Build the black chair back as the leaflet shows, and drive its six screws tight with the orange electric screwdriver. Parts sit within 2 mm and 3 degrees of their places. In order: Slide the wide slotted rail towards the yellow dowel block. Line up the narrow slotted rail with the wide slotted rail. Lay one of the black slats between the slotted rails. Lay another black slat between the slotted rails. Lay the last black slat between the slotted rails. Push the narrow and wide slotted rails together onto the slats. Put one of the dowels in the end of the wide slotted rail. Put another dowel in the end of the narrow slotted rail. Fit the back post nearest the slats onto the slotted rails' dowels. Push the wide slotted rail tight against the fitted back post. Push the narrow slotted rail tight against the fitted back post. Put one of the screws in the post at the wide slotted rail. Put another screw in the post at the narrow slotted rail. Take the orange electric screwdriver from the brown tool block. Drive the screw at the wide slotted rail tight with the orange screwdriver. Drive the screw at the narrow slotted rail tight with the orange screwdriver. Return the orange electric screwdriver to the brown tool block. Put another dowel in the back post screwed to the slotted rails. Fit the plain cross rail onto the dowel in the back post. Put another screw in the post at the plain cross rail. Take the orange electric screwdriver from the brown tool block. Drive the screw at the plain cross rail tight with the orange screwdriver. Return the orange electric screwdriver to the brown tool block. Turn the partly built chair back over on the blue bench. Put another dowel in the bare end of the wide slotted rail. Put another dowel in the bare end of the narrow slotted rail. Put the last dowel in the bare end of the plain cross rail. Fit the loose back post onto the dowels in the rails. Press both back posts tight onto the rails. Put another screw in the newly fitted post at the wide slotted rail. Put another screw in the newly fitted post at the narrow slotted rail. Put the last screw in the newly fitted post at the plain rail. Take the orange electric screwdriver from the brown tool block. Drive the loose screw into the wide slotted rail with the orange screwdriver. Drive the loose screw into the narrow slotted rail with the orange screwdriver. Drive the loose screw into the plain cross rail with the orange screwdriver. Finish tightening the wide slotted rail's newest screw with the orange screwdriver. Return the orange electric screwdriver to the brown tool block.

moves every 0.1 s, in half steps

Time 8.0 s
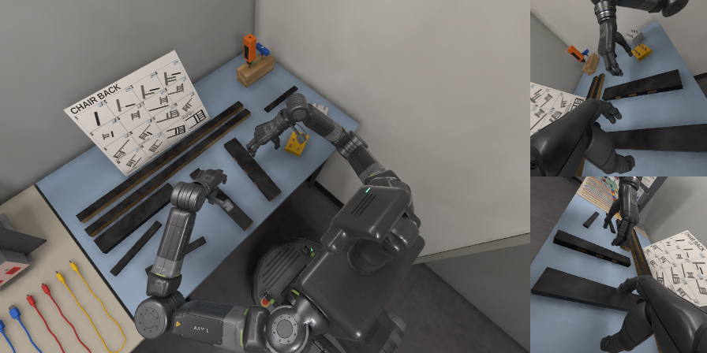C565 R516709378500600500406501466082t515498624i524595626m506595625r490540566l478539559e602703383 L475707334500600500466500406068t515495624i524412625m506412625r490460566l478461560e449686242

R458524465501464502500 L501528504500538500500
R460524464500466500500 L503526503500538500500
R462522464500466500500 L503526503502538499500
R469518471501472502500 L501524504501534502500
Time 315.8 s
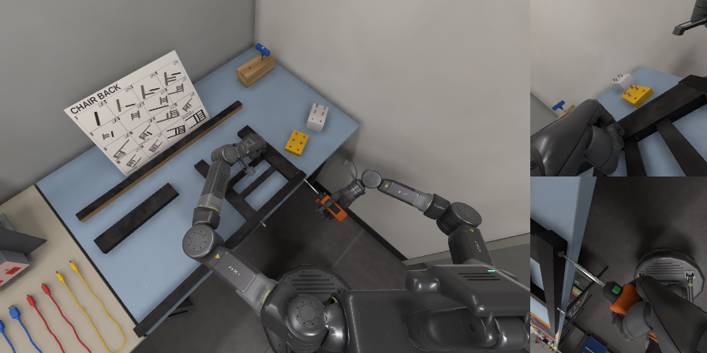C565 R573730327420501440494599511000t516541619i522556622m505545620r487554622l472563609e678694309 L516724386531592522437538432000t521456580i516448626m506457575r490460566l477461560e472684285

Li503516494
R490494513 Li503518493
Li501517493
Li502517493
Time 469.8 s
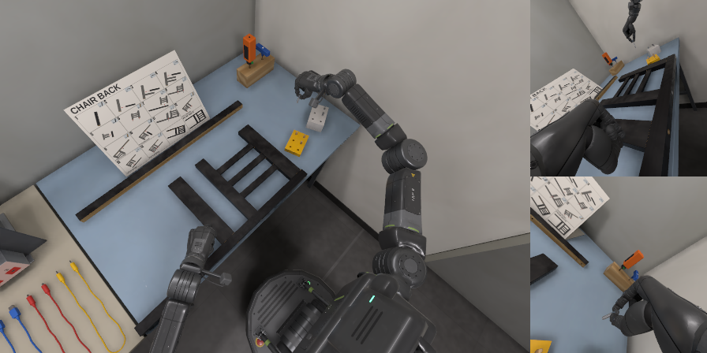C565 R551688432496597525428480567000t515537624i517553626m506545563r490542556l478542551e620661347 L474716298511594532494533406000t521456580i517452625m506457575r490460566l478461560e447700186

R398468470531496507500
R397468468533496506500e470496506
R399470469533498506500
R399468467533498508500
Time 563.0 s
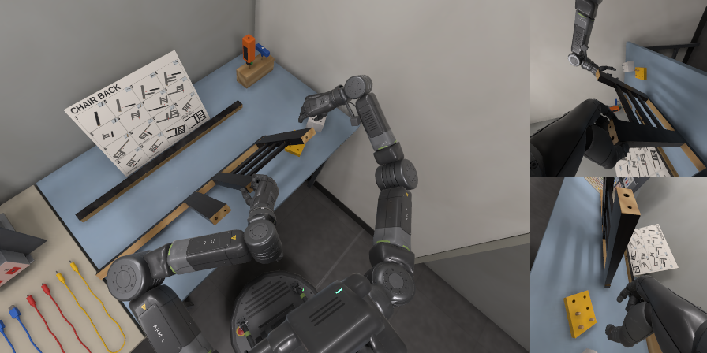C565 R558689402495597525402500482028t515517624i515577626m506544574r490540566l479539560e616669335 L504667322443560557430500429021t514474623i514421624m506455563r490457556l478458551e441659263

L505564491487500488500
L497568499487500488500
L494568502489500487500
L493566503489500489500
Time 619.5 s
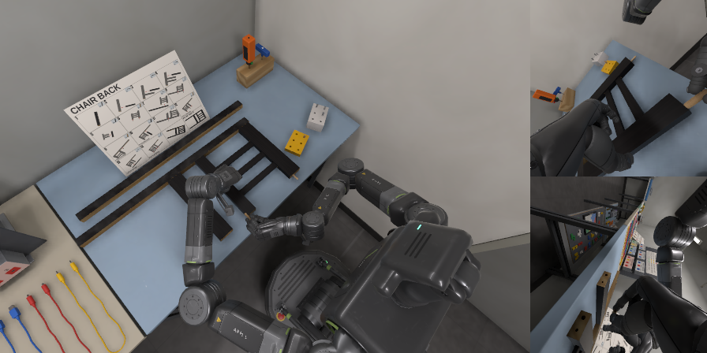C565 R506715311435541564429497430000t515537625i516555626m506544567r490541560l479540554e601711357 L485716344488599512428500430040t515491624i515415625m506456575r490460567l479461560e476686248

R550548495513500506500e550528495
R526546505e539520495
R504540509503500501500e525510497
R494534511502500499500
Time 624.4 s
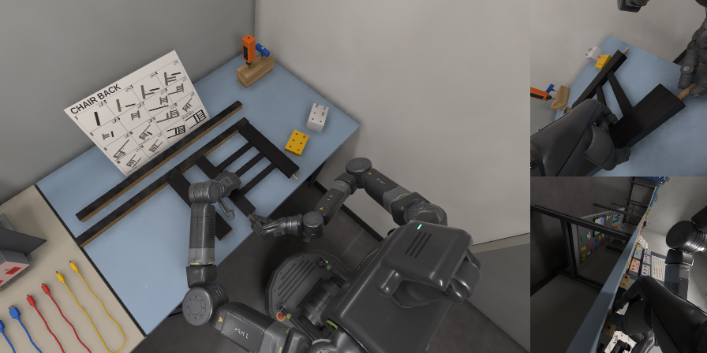C565 R508728316434540563431500427000t516537625i516555626m506544567r490541559l479540554e610713359 L485728344488599512428500430024t514480624i514427625m506455563r490458557l478459551e477691247

Rt501510497i502489496m500500498r500501498l500501498 Lr500499499
Rt500510497m500500498r500501498
Rm500501497r500501498l500501498
Rr500501498
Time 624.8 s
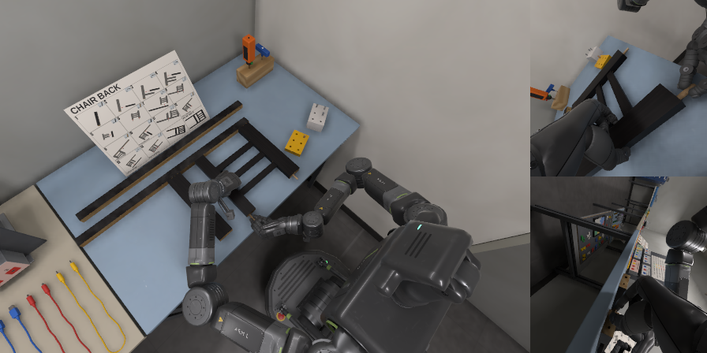C565 R508728316434540563431500427000t516537624i516555626m506545564r490543557l478542552e610713359 L485728344488599512428500430024t514480624i514427625m506455563r490457556l478458551e477691247

hold
hold
R501500502
R502498499
R503498497
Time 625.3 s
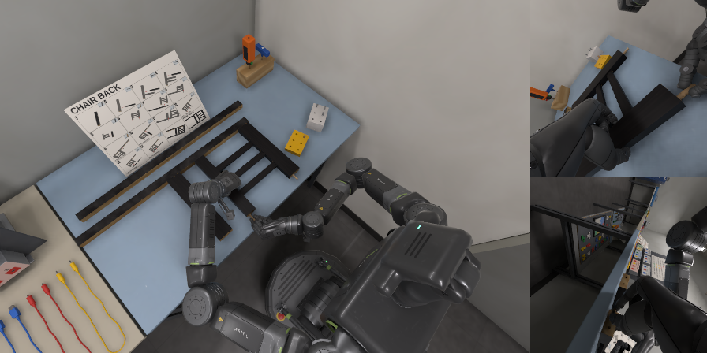C565 R508728316434540563431500427000t516537624i516555626m506545563r490543556l478542551e610713359 L485728344488599512428500430024t514480624i514427625m506455563r490457556l478458551e477691247

R503496497
Rt499507498i501492497
Rt499505499i501494498m500499502r500499502l501499502
Rm500499503r500499503
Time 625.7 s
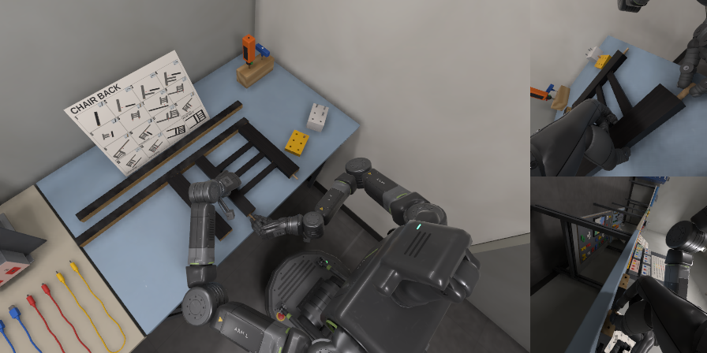C565 R509728316434540563431500428000t515537625i516555626m506545564r490543557l478541552e610713359 L485728344488599512428500430024t514480624i514427625m506455563r490457556l478458551e477691247

Rt500506498m500499504r500499503l501499503
Rt501507498r500499502
hold
hold
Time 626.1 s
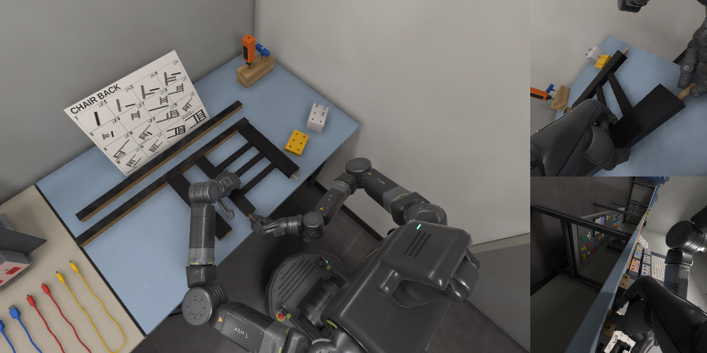C565 R509728316434540563431500428000t515537625i516555626m506544567r490541560l479540554e610713359 L485728344488599512428500430024t514480624i514427625m506455563r490457556l478458551e477691247

R503498497
R505498496501502502500
R504498494501504502500
R502498495501506502500
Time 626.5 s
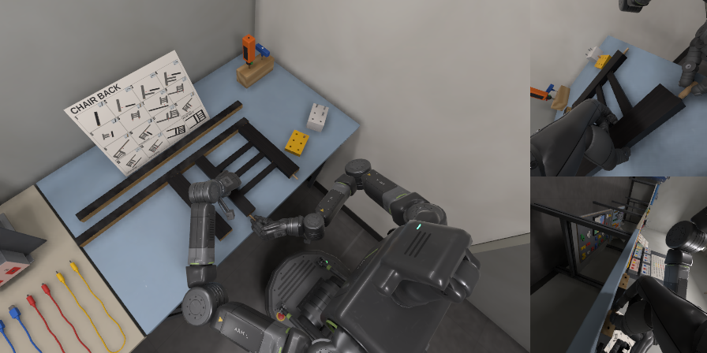C565 R509728315435539565430500429000t515537625i516555626m506544567r490541560l479540554e610714358 L485728344488599512428500430024t514480624i514427625m506455563r490457556l478458551e477691247

R501498497503508501500
R501498497503508501500
R501498497503506503500
R501498497501506502500
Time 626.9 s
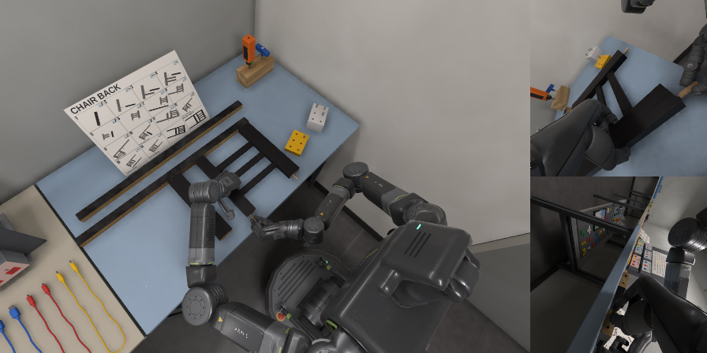C565 R509728315437537569426500432000t515537625i516555626m506544567r490541560l479540554e609716356 L485728344488599512428500430024t514480624i514427625m506455563r490457556l478458551e477691247

R501498497501504502500
hold
R502498499
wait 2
R500496500
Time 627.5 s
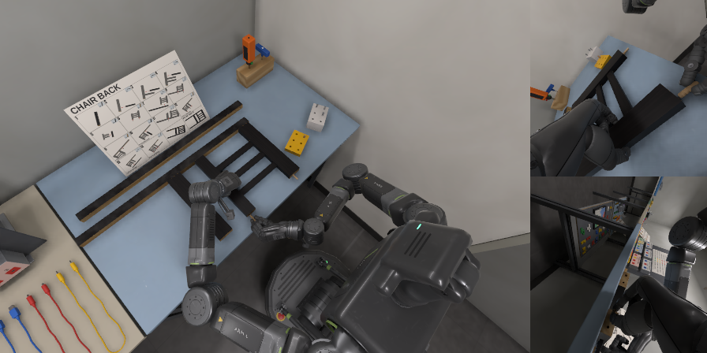C565 R509728315438537569425500433000t515537625i516555626m506544567r490541560l479540554e608717355 L485728344488599512428500430024t514480624i514427625m506455563r490457556l478458551e477691247

R499496503
R497498503
hold
R498498501
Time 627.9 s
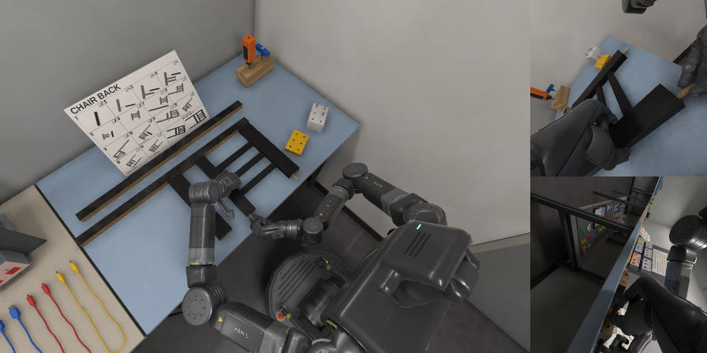C565 R508728316438537569425500433000t515537625i516555626m506544567r490541560l479540554e608717355 L485728344488599512428500430024t514480624i514427625m506455563r490457556l478458551e477691247

R499498503
R497498503
R499498503
R499498503
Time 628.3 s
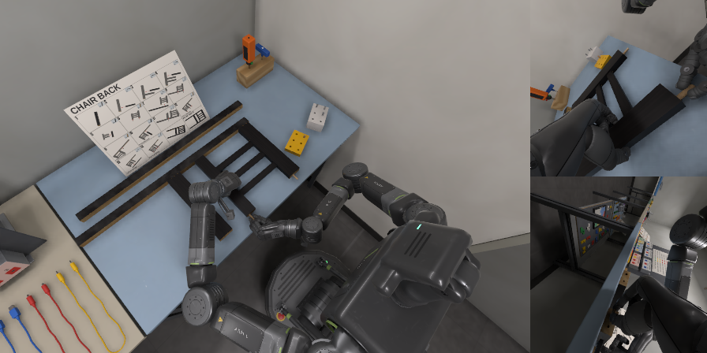C565 R508728316438537569426500433000t515537625i516555626m506544567r490541560l479540554e608716356 L485728344488599512428500430024t514480624i514427625m506455563r490457556l478458551e477691247

R497498503
hold
hold
Rt501508498i501492498
R501498502t501509497i501491497m500500499r500500499l500500499
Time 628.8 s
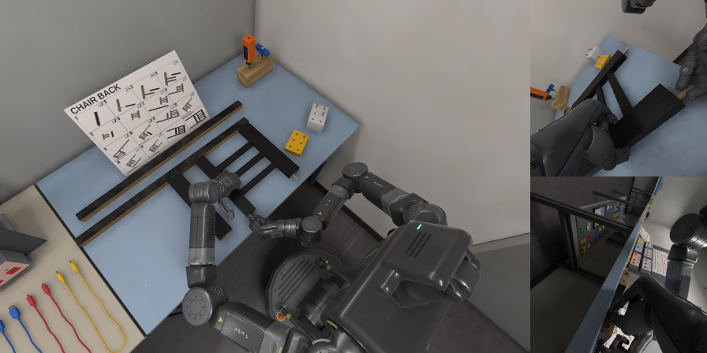C565 R507727317438537569426500433000t515537625i516555626m506544567r490541560l479540554e608716356 L485728344488599512428500430024t514480624i514427625m506455563r490457556l478458551e477691247

Rt501510497i501490497m500500498r500501498
Rt501511496i502490496m500500497l500501498
Rt501510497r500501498
Rm500501498r500501498l500501498
Rm500501498
hold
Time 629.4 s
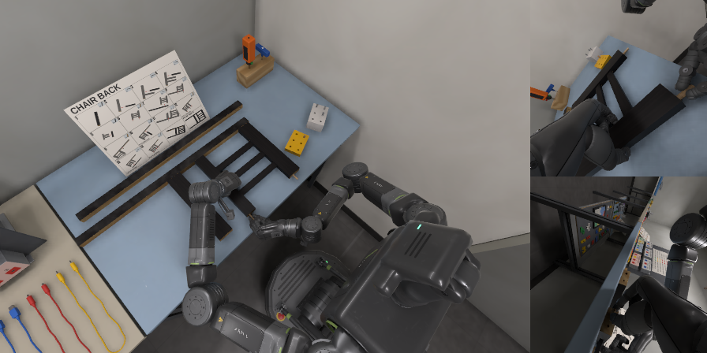C565 R507727317438537569426500433000t515538624i517554626m506545564r490543557l478541552e608716356 L485728344488599512428500430024t514480624i514427625m506455563r490457556l478458551e477691247

R499500503
hold
R497500503
hold
R499500503
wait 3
R502498499
hold
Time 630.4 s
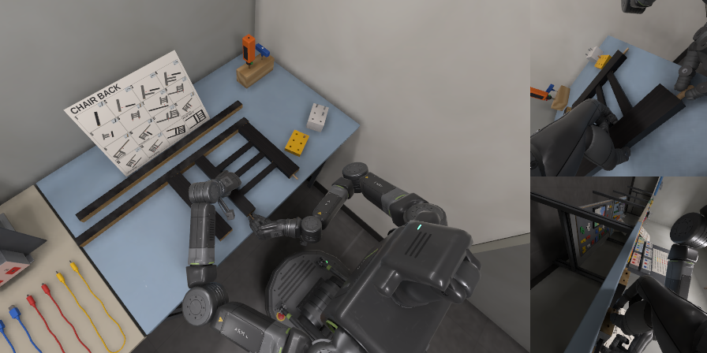C565 R507727317438537569425500433000t515538624i517554626m506545563r490543557l478542551e608716356 L485728344488599512428500430024t514480624i514427625m506455563r490457556l478458551e477691247

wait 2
R502498499
hold
Rt503510497r499500499
hold
Rt502507498i501493498 Lt502478495i504523494
Rt500502499i500498499r501500500 Lt500493499i501507499
Rt500499500i500501500 Lt500501500i500499500
Rt500499500i500501500 Lt500501500
Rt500498500i500502500 Lt500502500i500498500
Rt500498500i500502500 Lt500502500i500498500
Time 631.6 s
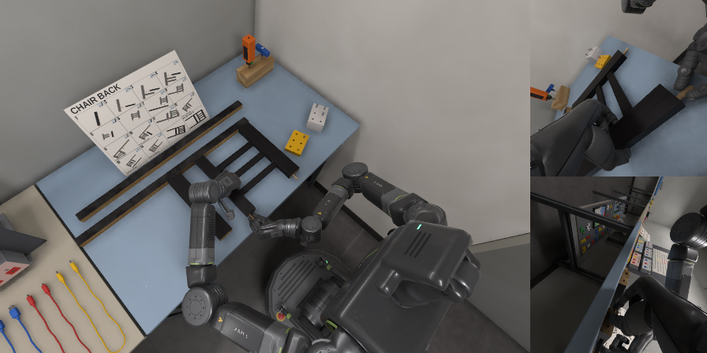C565 R507727317438537569425500433000t515536625i516556626m506545563r491543556l478542551e608716356 L485728344488599512428500430028t514483624i514424625m506455563r490457556l478458551e477691247

Rt500494500i499507500m500500502r500499502l500499501 Lt501506500i500494500m500501502r500501502l500501501
Rt500494500i499508500m500498504r500497503l500499504 Lt501509500i500491500m500501506r500501504l500501503
Rm500499508r499498506l500499503 Li501493500m500502507l500501503
Rm500499504r499499504l501499505 Lt501504500m500501507r500501506l501501505
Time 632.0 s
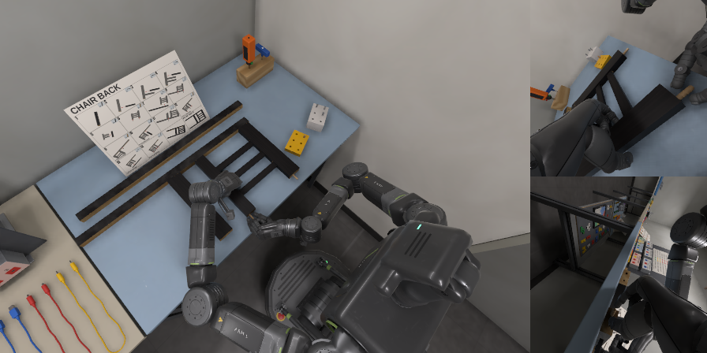C565 R507727317438537569425500433009t515530625i516564626m506544567r491540559l478540554e608716356 L485728344488599512428500430039t515490624i514416625m506457568r490459559l478460554e477691247

Rm500500502l500500503 Lm500500505l500501503
Rm500500502r500500502l500500503 Lm500499504r500501505l500500503
Rr500500502l500500502 Lr500500502l500500502
Rr500500502 Lr500500502
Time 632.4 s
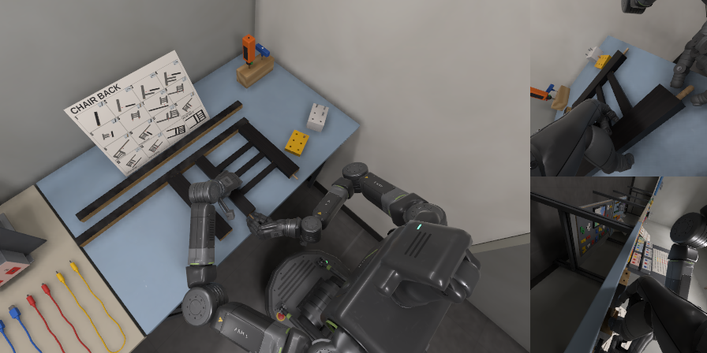C565 R507727317438537569425500433010t515529625i516565626m507544571r490540563l478540558e608716356 L485728344488599512428500430041t515492624i515415625m506457574r490460565l478460558e477691247

Rm500500502r500500502
Rm500500502r500500502l501500501 Ll501500501
Rm500500502r500500502
Rm500500502
Rl500499501 Ll500501501
hold
L504498500
hold
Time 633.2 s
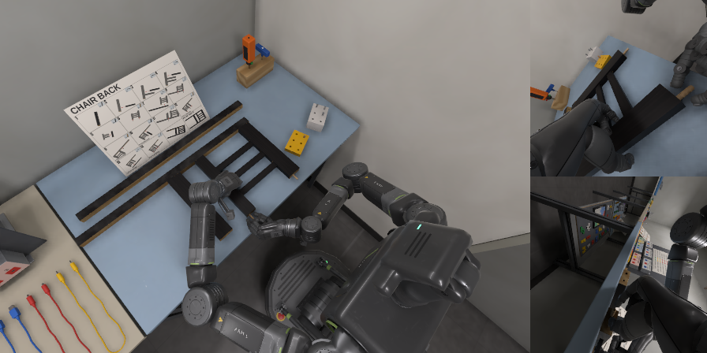C565 R507727317438537569425500433010t515529625i516565626m507543574r490540566l478539560e608716356 L485728344488599512428500430041t515492624i515415625m506456574r490460566l479461560e477691247

L502498499
hold
hold
R508494493 L502484499
R519488482 L501462497t500501500i500499500
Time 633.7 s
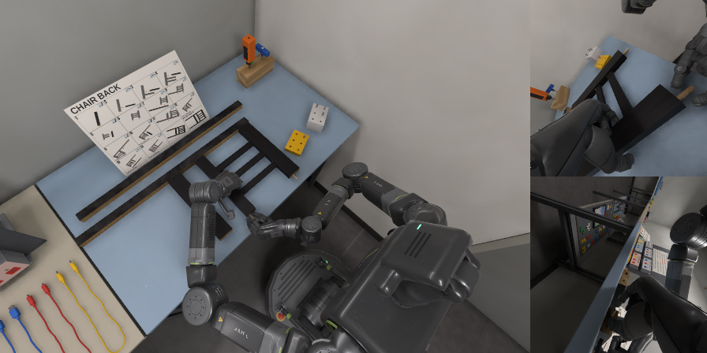C565 R508727317438537569425500433010t515529625i516565626m507543574r490540566l478539560e608716356 L485727344488599512428500430041t515492624i515415625m506456574r490460566l479461560e477691247

R525466477 L490446487t500506500i500494500
R521438483i499499500 L470442469t500507500i500493500
R513432506491502495500t500499500i499500500 L450456451i500494500
R506446532478506489500 L436478437
